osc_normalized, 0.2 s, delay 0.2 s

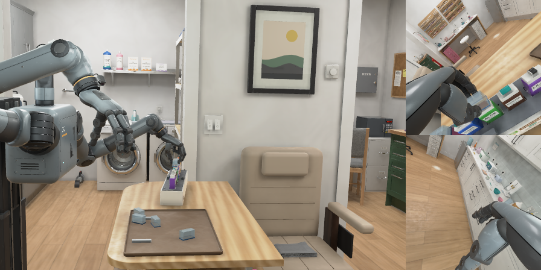R 349 -453 1261, 0 1 -100, 83 -56 0, 96, tips 17 -13 122, 29 106 123, 6 107 125, -18 107 121. L 497 529 1032, 6 0 -100, -100 5 -6, 17, tips 15 -30 123, 25 -64 125, 6 -64 124, -14 -43 56. Base. Camera 520 -1507 1424, 5 99 -13, 100 -5 3

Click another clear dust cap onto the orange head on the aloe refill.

[0.000, 0.000, 0.000, 0.000, 0.000, 0.000, -1.00, 0.000, 0.000, 0.000, 0.000, 0.000, 0.000, 0.000, 0.000, 0.000, 0.000, 0.000, 0.000, 0.000, 0.000, -0.093, 0.000, 0.000, 0.000, 0.95, 0.000, 0.000, 0.000, 0.000, 0.000, 0.000, 0.000, 0.000, 0.000, 0.000, 0.000, 0.000, 0.000, 0.000, 0.000]
